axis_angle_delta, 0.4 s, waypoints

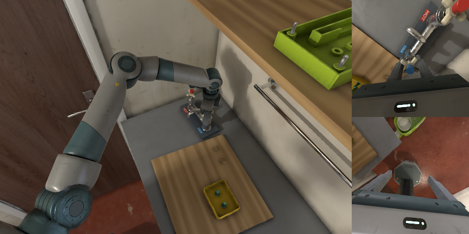R 362 3 328, 0 0 -100, 0 -100 0, 128. L 301 841 94, 0 0 -100, -3 100 0, 43. Camera 431 202 956, -26 55 -79, 93 36 -5

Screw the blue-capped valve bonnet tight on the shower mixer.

right position: 0.0 0.0 0.0; rotation: 0.57 -0.08 -0.82 0.1
left position: 0.0 0.0 0.0; rotation: 0.00 0.00 -1.00 46.5; gripper: 3.3
